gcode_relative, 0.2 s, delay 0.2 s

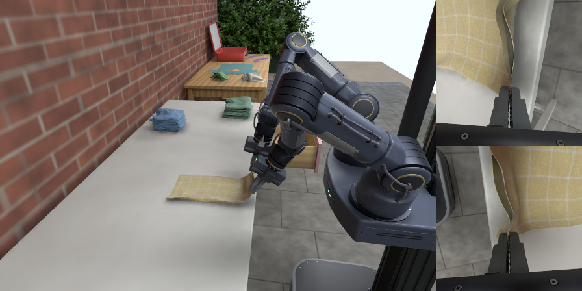R 442 -72 869, 23 2 -97, 97 3 23, 2. L 432 56 862, 52 0 -85, -85 -2 -52, 2. Base. Camera 379 878 1457, 18 -87 -46, -98 -19 -3

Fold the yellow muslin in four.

T1 G91 G1 X0.0 Y0.0 Z0.0 A0.0 B-0.2 C0.0 S0.0
T2 G91 G1 X0.9 Y-0.3 Z0.1 A0.0 B0.0 C0.0 S0.0
